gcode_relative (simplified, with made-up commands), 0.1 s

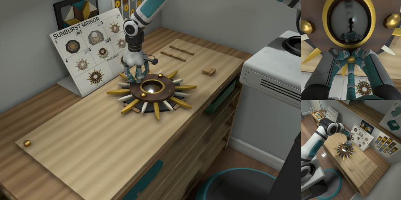R 637 212 65, 0 0 -100, 65 76 0, 20, tips 0 -18 146, 17 -6 146, 11 14 146, -9 15 146, -17 -5 146. Base. Camera -110 902 743, 54 -57 -62, -72 -69 1

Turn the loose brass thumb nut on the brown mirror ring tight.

G91 G1 X-0.6 Y0.5 Z-0.1 A-0.3 B0.2 C-11.1 S5.0
M100 (index) 0.0 1.0 -0.8
M100 (ring) -2.4 -0.4 -0.6
M100 (little) -1.4 0.1 0.8
